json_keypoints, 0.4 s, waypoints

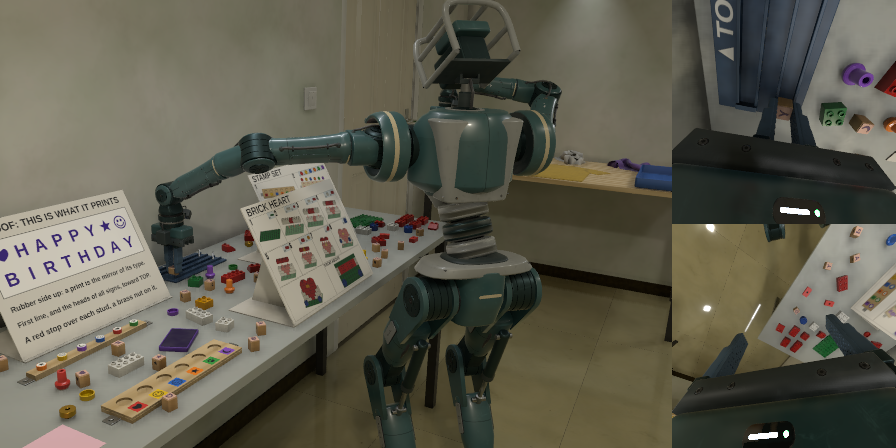R 390 -144 333, 0 0 -100, 0 100 0, 110. L 251 738 35, -1 0 -100, -72 -69 1, 19. Base. Camera -1467 841 633, 91 -30 -27, -31 -95 2
{"right": {"points": [390.5, -144.5, 453.3, 390.5, -209.5, 333.3, 390.5, -79.5, 333.3]}, "left": {"points": [252.0, 738.7, 154.7, 236.4, 724.7, 34.9, 264.6, 751.7, 34.5]}, "base": [0.0, 0.0, 0.000]}

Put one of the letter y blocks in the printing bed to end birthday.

{"right": {"points": [390.5, -144.3, 453.3, 390.5, -209.3, 333.3, 390.6, -79.3, 333.3]}, "left": {"points": [252.2, 738.9, 154.7, 232.3, 721.4, 34.9, 269.2, 756.6, 34.5]}, "base": [-0.1, 0.1, 0.000]}
